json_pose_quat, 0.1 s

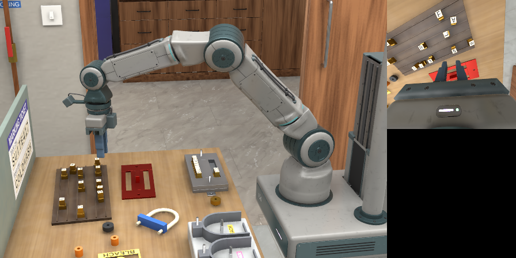R 635 -83 93, -1 -1 -100, -27 -96 1, 21. Base. Camera 578 1313 737, -13 -91 -39, -99 14 0
{"arm": {"position": [0.635, -0.083, 0.093], "rotation": [0.004, 0.991, -0.136, -0.003], "gripper": 0.021}, "base": [0.000, 0.000, 0.000]}

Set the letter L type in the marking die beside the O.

{"arm": {"position": [0.689, -0.091, 0.087], "rotation": [0.005, 1.000, -0.030, -0.001]}}
